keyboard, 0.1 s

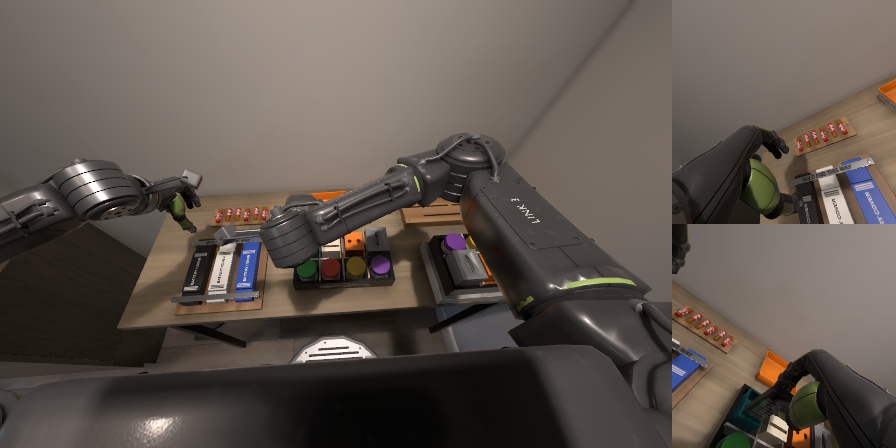R -79 438 288, 1 99 16, -3 -16 99, 10, tips 15 33 124, 24 58 125, 7 58 125, -10 42 56, -22 42 51. L -333 419 309, 0 100 0, 31 0 -95, 57, tips 15 -10 124, 24 -83 126, 7 -83 125, -10 -41 66, -22 -39 60. Base. Head -3 56. Camera 621, 0 83 56, 100 0 0

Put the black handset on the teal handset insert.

R> d1 f9 x10
